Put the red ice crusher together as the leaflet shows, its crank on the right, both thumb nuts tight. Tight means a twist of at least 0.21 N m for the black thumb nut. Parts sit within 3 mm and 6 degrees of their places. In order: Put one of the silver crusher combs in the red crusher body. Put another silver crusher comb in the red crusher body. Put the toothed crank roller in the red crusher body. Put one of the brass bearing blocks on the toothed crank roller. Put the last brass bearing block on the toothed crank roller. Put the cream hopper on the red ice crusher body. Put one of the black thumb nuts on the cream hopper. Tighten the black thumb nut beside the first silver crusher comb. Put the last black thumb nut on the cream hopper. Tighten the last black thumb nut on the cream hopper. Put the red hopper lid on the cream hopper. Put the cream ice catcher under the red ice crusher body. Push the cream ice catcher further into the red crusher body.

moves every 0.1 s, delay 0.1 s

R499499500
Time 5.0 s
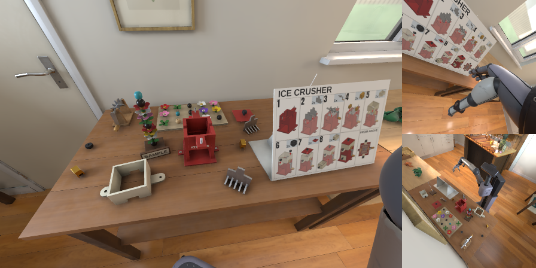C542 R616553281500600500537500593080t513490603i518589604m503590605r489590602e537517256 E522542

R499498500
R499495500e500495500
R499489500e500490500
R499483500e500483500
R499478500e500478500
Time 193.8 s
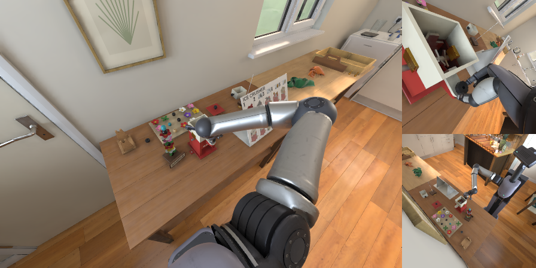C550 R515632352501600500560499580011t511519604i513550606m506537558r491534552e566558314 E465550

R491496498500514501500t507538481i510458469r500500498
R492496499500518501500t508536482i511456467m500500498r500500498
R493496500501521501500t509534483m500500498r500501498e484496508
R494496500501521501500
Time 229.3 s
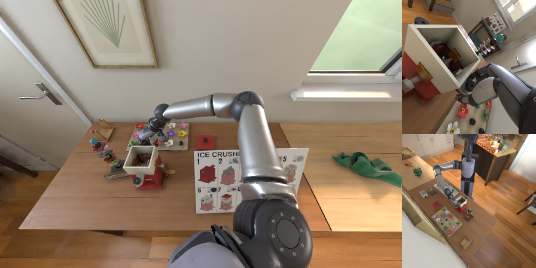C550 R441631343500600500401500489024t513516605i513568605m505536562r492534555e530563327 E465550

R499500514i498501500
R504499512i499498500
R507499510i499497500
R510499507i500495500
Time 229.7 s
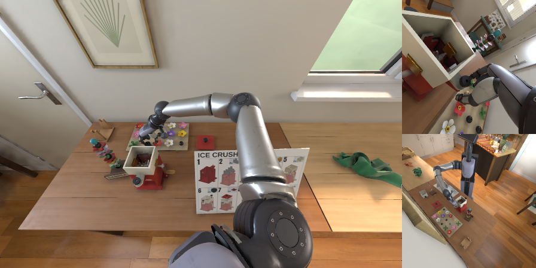C550 R441631347500600500401500490025t513515605i511570605m505536562r492534555e530564327 E465550

R512500504i501493500
R513500500i501491500
R514500495i502490500
R512499490i502489499e514501499
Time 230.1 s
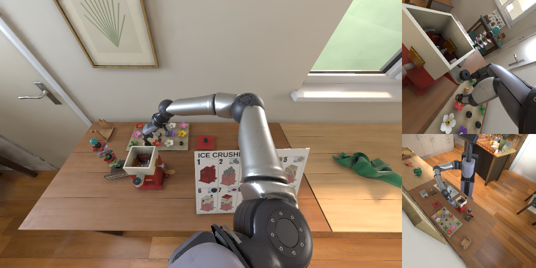C550 R445631349500600500400500491025t513515605i511570605m505536562r492534555e534564326 E465550

R510499486i503488499
R506500482i503490499
R501500482
R495500486i501500500
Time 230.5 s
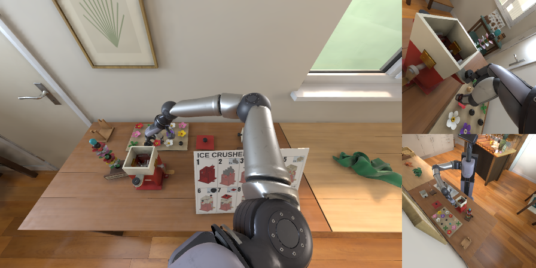C550 R447631345500600500400500490019t513515605i514557604m505536562r492534555e536564327 E465550

R492500489i500502501
R490499491i499505501
R488499493i498507501
R486500497i498509501
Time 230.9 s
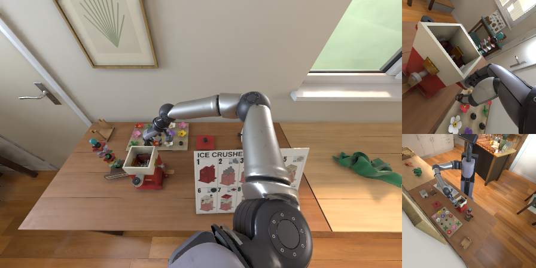C550 R444630342500600500401500490018t513516605i514557605m505536562r492534555e534563326 E465550

R485500502i498510501
R487500507i498510501
R490500512
R494500515i498508500
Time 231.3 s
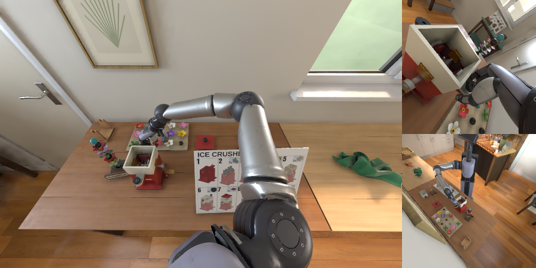C550 R441630343500600500401500489023t513516605i513567606m505536562r492534555e531564327 E465550

R498501515i498503499
R503500514i498499499
R507499510i499497500
R510499507i500495500
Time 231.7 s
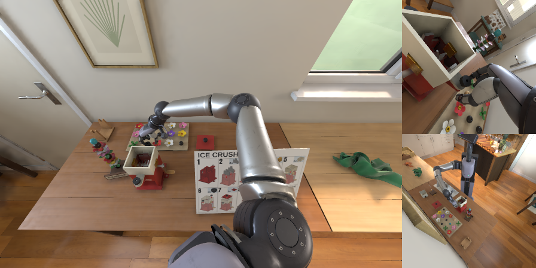C550 R441631347500600500401500490025t513515605i511570605m505536562r492534555e530565327 E465550

R512499503i501494500
R513499500i502492500
R513499495i502491500
R512499490i502489500
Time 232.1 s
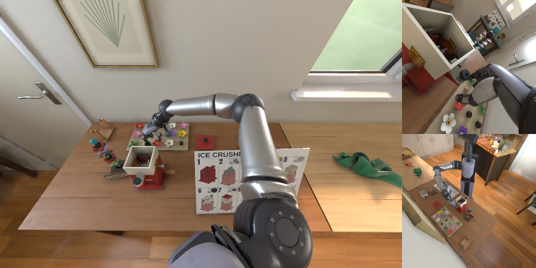C550 R445631349500600501400500491025t513515605i511570605m505536562r492534555e534565326 E465550

R510500486i503488500
R506500482i503489499
R501500481
R495500485
